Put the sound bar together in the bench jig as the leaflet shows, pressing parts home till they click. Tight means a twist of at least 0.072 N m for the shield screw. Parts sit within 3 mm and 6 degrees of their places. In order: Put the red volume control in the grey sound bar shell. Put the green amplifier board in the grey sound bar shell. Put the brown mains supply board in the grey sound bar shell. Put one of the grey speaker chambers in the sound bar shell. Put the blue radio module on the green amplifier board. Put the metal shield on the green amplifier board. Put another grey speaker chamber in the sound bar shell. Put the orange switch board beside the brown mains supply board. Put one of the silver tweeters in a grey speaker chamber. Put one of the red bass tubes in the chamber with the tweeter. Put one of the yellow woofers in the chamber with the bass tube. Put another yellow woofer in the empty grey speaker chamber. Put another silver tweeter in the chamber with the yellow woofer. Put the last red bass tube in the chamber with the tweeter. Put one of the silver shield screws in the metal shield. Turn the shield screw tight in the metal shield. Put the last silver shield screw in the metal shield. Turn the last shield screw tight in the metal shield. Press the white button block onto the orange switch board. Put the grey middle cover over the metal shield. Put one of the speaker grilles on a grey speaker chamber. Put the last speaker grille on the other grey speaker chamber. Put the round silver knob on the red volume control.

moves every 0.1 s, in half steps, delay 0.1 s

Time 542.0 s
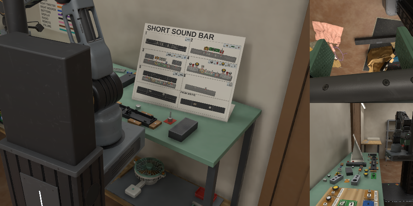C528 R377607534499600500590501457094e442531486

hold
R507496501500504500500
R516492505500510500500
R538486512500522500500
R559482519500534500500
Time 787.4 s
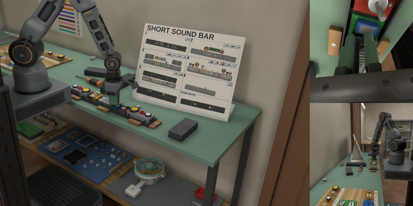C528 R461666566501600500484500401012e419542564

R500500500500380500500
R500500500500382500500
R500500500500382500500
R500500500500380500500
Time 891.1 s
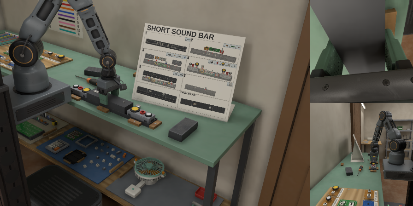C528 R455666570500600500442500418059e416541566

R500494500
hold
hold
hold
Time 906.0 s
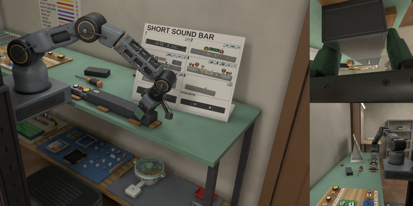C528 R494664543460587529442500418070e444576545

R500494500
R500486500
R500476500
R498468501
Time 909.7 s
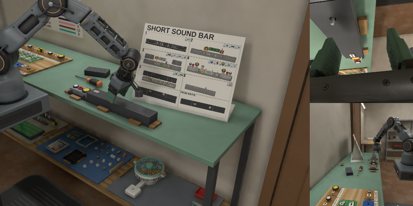C528 R463652556467593519450500413070e413552542

R461506602495492491500
R461506602495492491500
R461506602495492491500
R464504603497492490500
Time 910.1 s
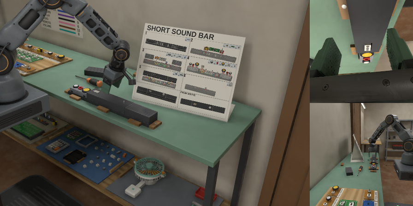C528 R454653578473595513455499411070e407549554

R462506604497492490500
R461506602497494490500
R461508602495494491500
R464508603495492491500
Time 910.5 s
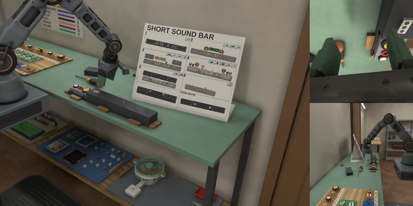C528 R447654598479597509460500408070e402548565

R464508603497492490500
R461506602497492490500
R461508602498492491500
R462510604498492491500
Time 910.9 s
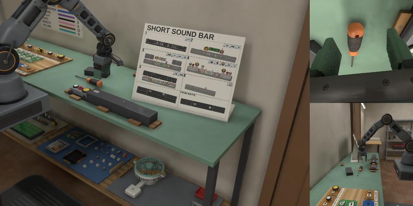C528 R438656620486599505465499406070e397551577

R464510603497492490500
R462512604498492488500
R463514601500494490500
R467514590498494491500
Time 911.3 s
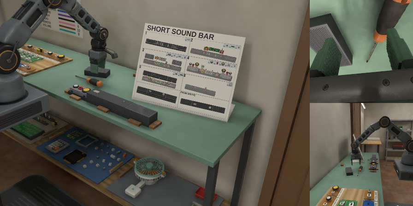C528 R429658645494600501472499404070e393558589

R473512575498494491500
R481510553
R488508533500498497500
R494504515
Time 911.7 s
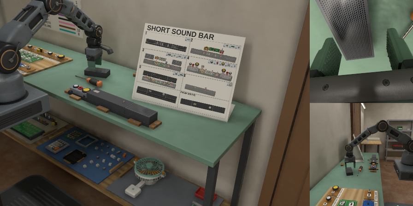C528 R423661660499600500475500403070e389566598

hold
hold
R502500499
hold
hold
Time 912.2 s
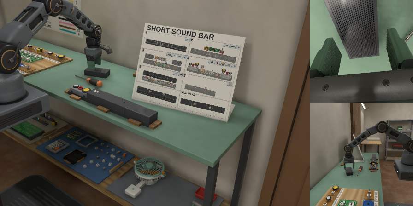C528 R422661663500600500476500403070e388567599

R506504501
R510510500
R513520500
R514526499
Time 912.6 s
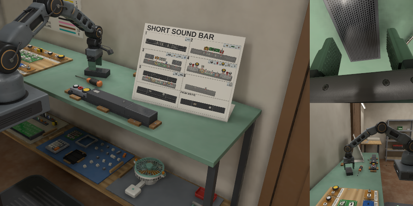C528 R423662663500600500476500403070e389568599

R513530500
R507530499
R503524500
R501514502
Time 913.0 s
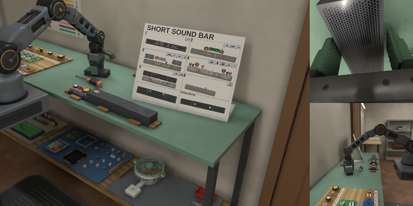C528 R425669663500600500476500403070e391572601

R500506500
hold
hold
R500500500
hold
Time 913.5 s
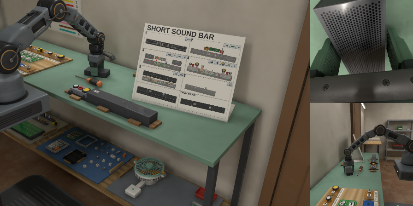C528 R425671663500600500476500403070e391573601

hold
R500500500500500500460
R500500500500500500460
R500500500500500500460
R500500500500500500460
R500500500500500500490
R500500500500500500490
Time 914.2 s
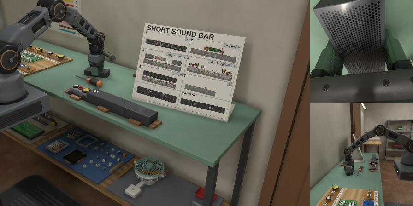C528 R425671663500600500476500403060e391574601

R499496498500500500490
R500490497
R498480488500502500500
R494470474500504500500
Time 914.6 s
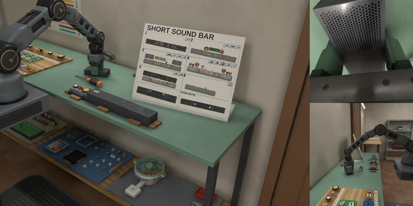C528 R425669663500600500475500403059e391573601

R490460455500506500500
R487454436500508500500
R485454420500512500500
R483460408498514501500
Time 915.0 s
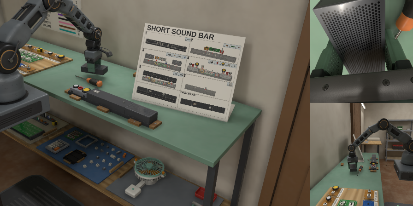C528 R423661652500600501470501405059e389561595

R480468404498514501500
R480474401498514501500
R480476398498514501500
R480480398500514500500
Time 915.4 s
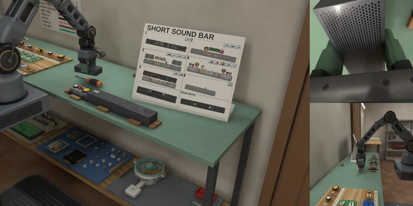C528 R419654631500600500460500408059e385547582

R480484398499514498500
R480488398497514500500
R480494398498514501500
R479500399498514501500
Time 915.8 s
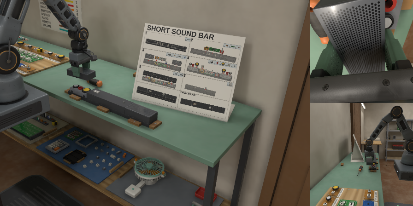C528 R415651609500600500451500413059e380537568

R481504408500512500500
R485510423500510500500
R490512442498508501500
R493512462497506500500
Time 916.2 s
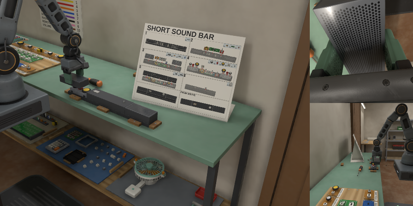C528 R411652590500600501444500417059e376533558

R497508480
R499504493
R500502497
hold
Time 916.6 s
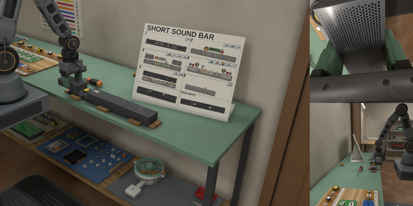C528 R411654586500600500442500418059e376532557

hold
R504500505
R506502511
R512504518
R518506526
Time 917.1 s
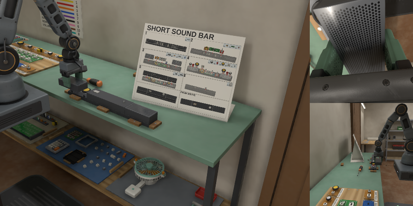C528 R411654587500600499442500418059e377533557

R522508534503500500500
R523510535
R521510529
R515510522
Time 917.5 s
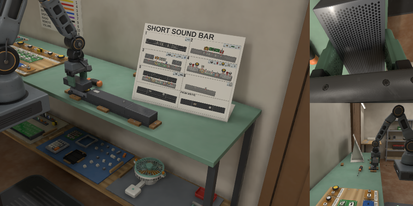C528 R415656594500600500442500418059e381535562

R507512512
R504516505
R503520500
R502522499
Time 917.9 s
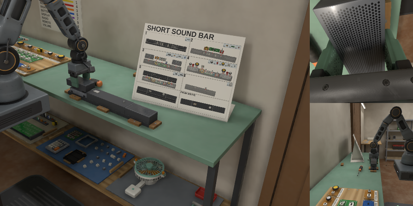C528 R417658597500600500442500418059e384538565

R502522499
R502520499
R500516500
R500514500
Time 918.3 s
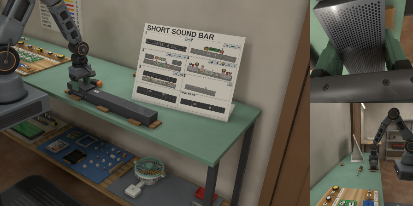C528 R418664597500600500442500418059e387540568

R500510500
R500506500
hold
hold
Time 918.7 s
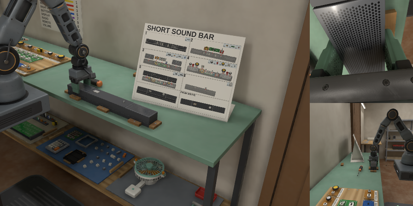C528 R418666597500600500442500418059e389541569

R500504500
R500506500
R498510501
R498516501
R498522501
R498526501
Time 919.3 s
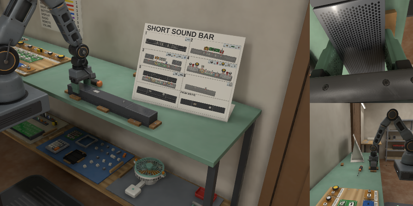C528 R418666597500600500442500418059e389541569

hold
R498524501
R498518501
R498512501
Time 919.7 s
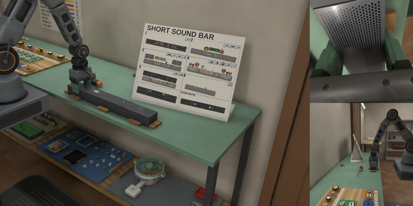C528 R418666597500600500442500418059e389542569

R498504501
R498496501
R498494501
R500490500
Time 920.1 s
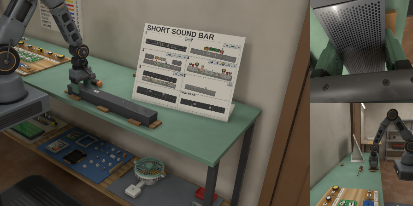C528 R418666597500600500442500418059e389542569

hold
hold
R500496500
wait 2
R500498500
hold
R500500500
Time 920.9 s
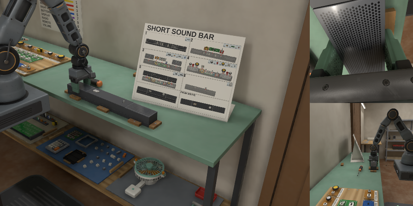C528 R418665597499600501442500418059e388541569

R500502500
hold
R501500502500502500511
hold
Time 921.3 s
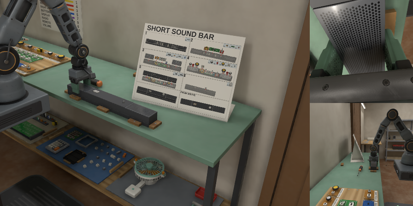C528 R418666597500600500442500418059e389541569

hold
R500498500
hold
R499500498500500500500
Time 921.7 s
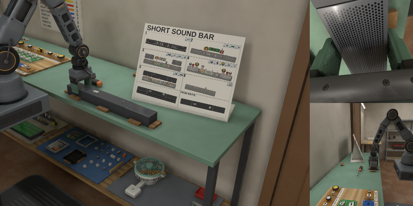C528 R418666597500600500442500419070e389541569

R500500500
R500496500
R500488500
R499480498
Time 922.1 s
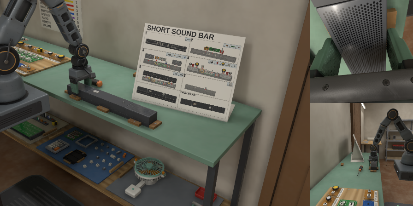C528 R418665597500600500442500419070e388541569

R500472500
R500468500
R500470500
R500478500
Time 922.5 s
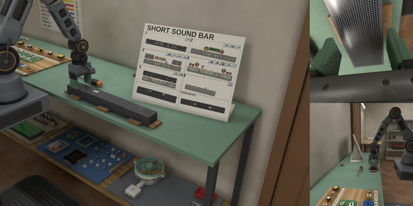C528 R418659597500600500442500419070e385538566

R500486500
R502492499
hold
R500500500
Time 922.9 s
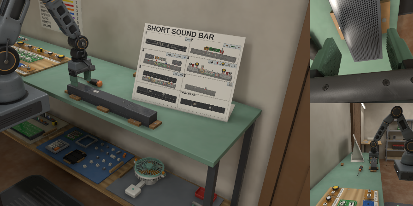C528 R418656597500600500442500419070e383537564

hold
R500498500
R503490498500498500500
R509478495500496500465
R522462493500488500500
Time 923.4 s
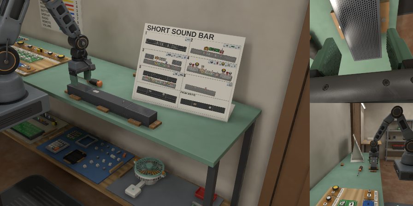C528 R418655596500600500443500418070e382536563

R537450486500480500500
R555446476500470500500
R573450470498460501500
R585462466498452501500
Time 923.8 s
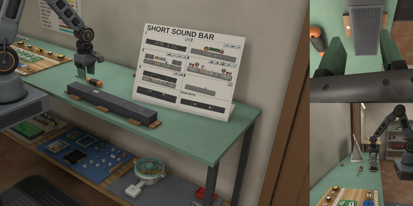C528 R426646593500600501455500411052e380534558

R593476462500448500500
R596488460500446500500
R597500459500446500500
R599510460499444498500
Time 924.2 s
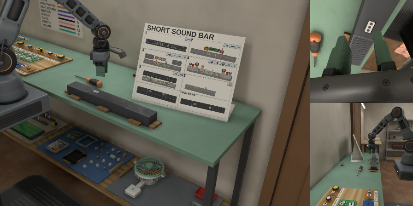C528 R448640584499600500496500400035e387536555

R596518460499446498500
R594528461500448500500
R593538462500448500500
R584552467500452497500
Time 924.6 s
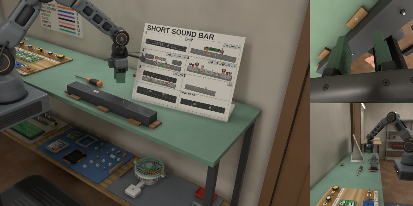C528 R468644576499600500535500406035e401544554

R573562470500458497500
R558564477500468500500
R543560484500476500500
R524548491500486497500
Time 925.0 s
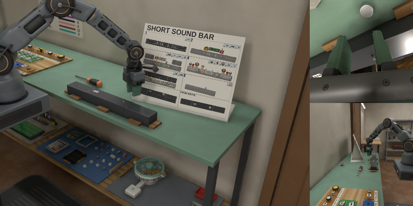C528 R482655570499600500558500418035e415556553

R510532497500492497500
R504516499
hold
hold
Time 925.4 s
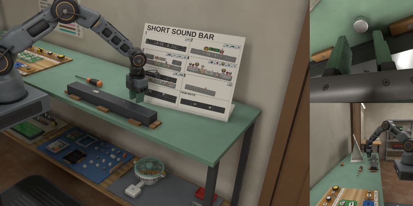C528 R485662569500600500564500423035e419562553

hold
R502506503
R507514505
R508524507
R508532507
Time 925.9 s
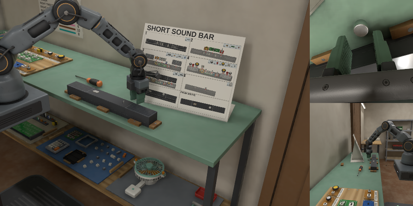C528 R486664570500600500564500423035e420563554

R508536507
R507534505
R502524503
R501514502
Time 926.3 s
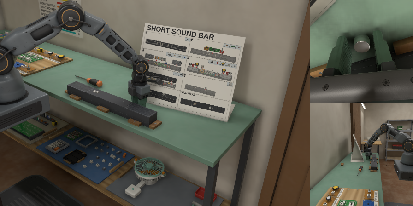C528 R488672571500600500564500423035e423568555

hold
R500502500
R500500500
hold
hold
R500500500500500500465
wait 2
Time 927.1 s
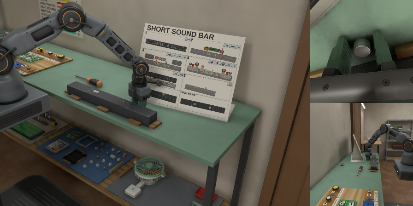C528 R488673571500600500564500423035e424570555

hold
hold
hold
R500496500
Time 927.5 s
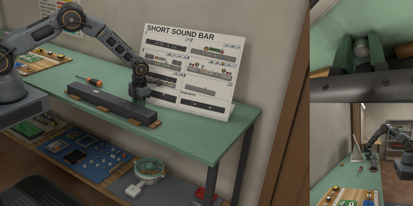C528 R488673571500600500564500423023e424570555

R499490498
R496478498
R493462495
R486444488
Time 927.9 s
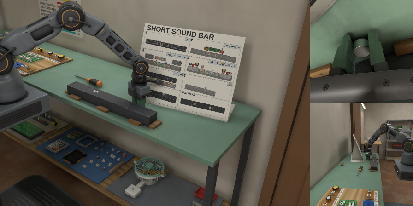C528 R488671571500600500564500423023e423568555

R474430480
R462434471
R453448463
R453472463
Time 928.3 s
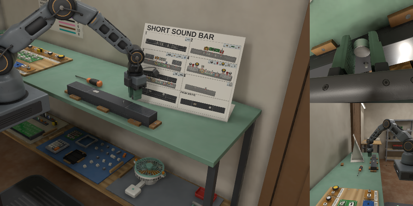C528 R482657567501600500564500423023e416557552

R457492468
R467508475
R480514485
R492514493
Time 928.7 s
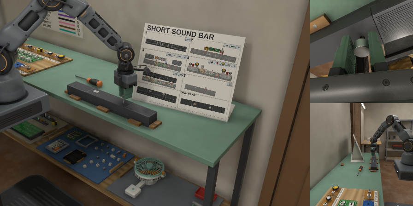C528 R473655560501600500564500423023e410550548

R498508497
hold
hold
hold
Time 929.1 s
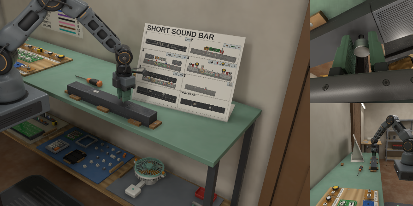C528 R472656559500600500564500423023e410550548

R501502502
hold
R501504502
R501506502
R501508502
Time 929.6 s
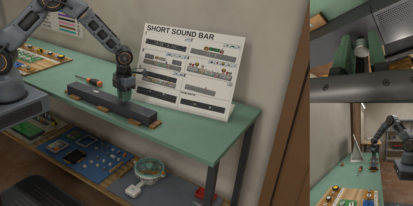C528 R472657559500600500564500423023e410550548

R501510502
R501512502
R500512500
R500508500
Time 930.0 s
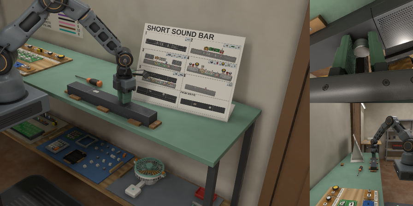C528 R473659559500600500564500423023e412551548

R500504500
R500504500
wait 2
R500506500
R500510500
R500514500
R500520500
R500526500
R498532501
